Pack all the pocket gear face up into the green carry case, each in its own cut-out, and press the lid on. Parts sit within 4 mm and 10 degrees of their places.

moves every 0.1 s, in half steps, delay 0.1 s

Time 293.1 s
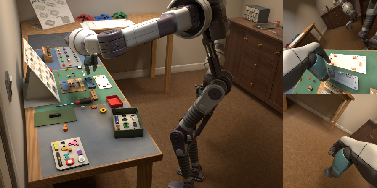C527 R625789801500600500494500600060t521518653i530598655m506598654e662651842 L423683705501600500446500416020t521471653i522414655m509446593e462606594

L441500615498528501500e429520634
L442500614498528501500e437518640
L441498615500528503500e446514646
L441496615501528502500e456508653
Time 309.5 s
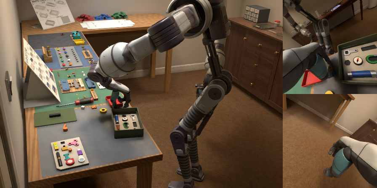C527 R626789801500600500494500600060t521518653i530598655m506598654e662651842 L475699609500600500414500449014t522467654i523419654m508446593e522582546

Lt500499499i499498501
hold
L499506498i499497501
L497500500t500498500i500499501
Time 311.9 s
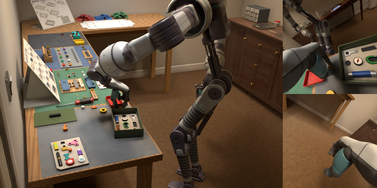C527 R625789801500600500494500600060t521518653i530598655m506598654e662651842 L475694609500600500414500450004t521461653i524426655m509445579e525580546

L513428461500522500500
L521452437500536500500e543482491
L525484422499546498500e532488494
L520502433499542498500
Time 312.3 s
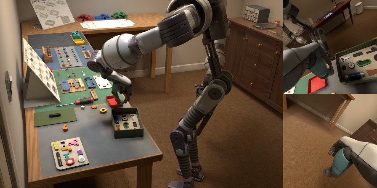C527 R626789801500600500494500600060t521518653i530598655m506598654e662652842 L479684598500600501404500471005t521461653i524426655m509445579e533576544

L513502453499530498500
L507502475497516500500
L503502488497508500500
hold
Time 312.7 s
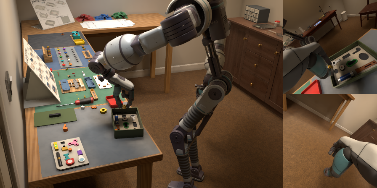C527 R625789801500600500494500600060t521518653i530598655m506598654e662652843 L481684591500600500401500485005t521461653i524426655m509445579e535575544

hold
hold
L498518497500498500500
L494538495
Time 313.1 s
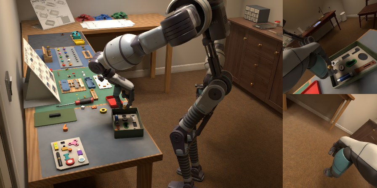C527 R626789801500600500494500600060t521518653i530598655m506598654e662652843 L481685591500600500401500486005t521461653i524426655m509445579e535575544

L494548495500498500500
L498546497
L500534500
L502520499
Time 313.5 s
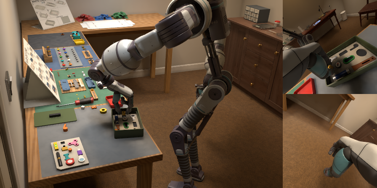C527 R625789801500600500494500600060t521518653i530598655m506598654e662652843 L480695590501600500401500484005t521461653i524426655m509445579e529577545

L500510500
L500506500
hold
hold
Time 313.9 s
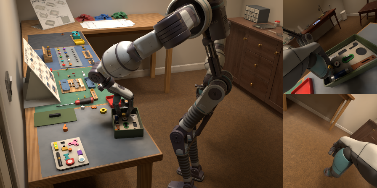C527 R626789801500600500494500600060t521518653i530598655m506598654e662652843 L480696590500600500401500484005t521461653i524426655m509445579e528578545

hold
L500500500
L501498502
L501498504500494500500
L503498508500490500500
L502500506
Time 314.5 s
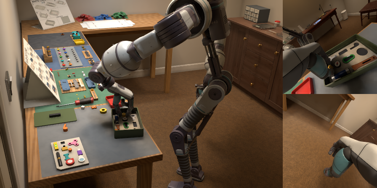C527 R626789801500600500494500600060t521518653i530598655m506598654e662652843 L480696591500600500402500481005t521461653i524426655m509445579e529577545

L501502502
L500504500
L500504500
hold
hold
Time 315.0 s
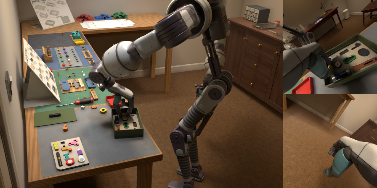C527 R626789801500600500494500600060t521518653i530598655m506598654e662652843 L481696591500600500402500480005t521461653i524426654m509445579e529577545

hold
hold
Lt502492498m500499500
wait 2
L498500501
Lt501496499i501504499
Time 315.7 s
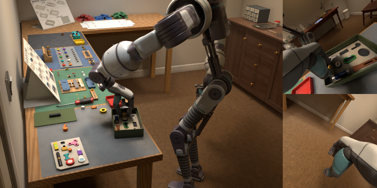C527 R626789801500600500494500600060t521518653i530598655m506598654e662652843 L481696591500600500402500480005t522461653i524426655m509444579e529577545

Lt499500500i500501500
Lt500501500i500499500
hold
Lt500501500i499499500
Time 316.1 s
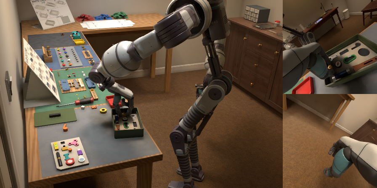C527 R626789801500600500494500600060t521518653i530598655m506598654e662652843 L481696591500600500402500480008t521463653i524425655m509444579e529577545

Li499498500
Lt500502500i499497500
hold
Li500498500
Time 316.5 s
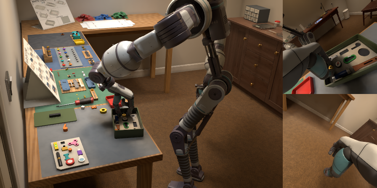C527 R626789801500600500494500600060t521518653i530598655m506598654e662652843 L481696591500600500402500480011t521464653i523422655m509444579e529577545

hold
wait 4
L500478500i500501500
L501452502t500501500i499499500e527492493
L502426513501498502500t500505500i499494500m500502504e539488492
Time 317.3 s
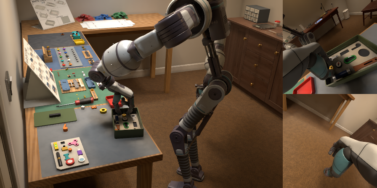C527 R625789801500600500494500600060t521518653i530598655m506598654e662651842 L480691591500600500402500480011t521465653i523422655m509444579e531576544

L502414530503496500500t500508500i499490500m500501504e532488494
L500412562504496499500t500510500i498488500m500501509e518494497
L492416590506492501500t500510500i498489500m500500506e500504500
L479430607507488500500i499493500m500500507e475518503
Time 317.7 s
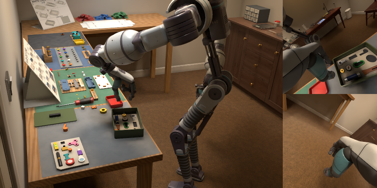C527 R626789801500600500494500600060t521518653i530598655m506598654e662651842 L481676600499600502403499477025t521473653i522410655m509446586e536574543

L464440613508482501500m500500505
L447456613508478501500m500500504
L435474612508474501500
L422488607508470501500m500500501
